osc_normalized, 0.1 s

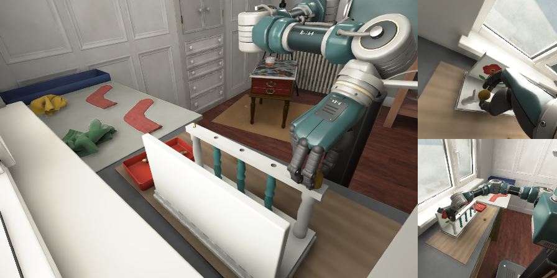R 623 63 207, -1 -1 -100, 94 -33 0, 27, tips 15 26 124, 24 68 125, 6 68 125, -10 41 57, -22 41 51. Base. Camera 952 134 484, -59 -59 -55, -68 73 -5

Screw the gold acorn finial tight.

[0.001, 0.009, 0.000, 0.000, 0.000, 0.208, 0.42, 0.000, 0.000, 0.000, 0.000, 0.000, 0.000, 0.000, 0.000, 0.000, 0.000, 0.000, 0.000, 0.000, 0.000, 0.000, 0.000, 0.000, 0.000]
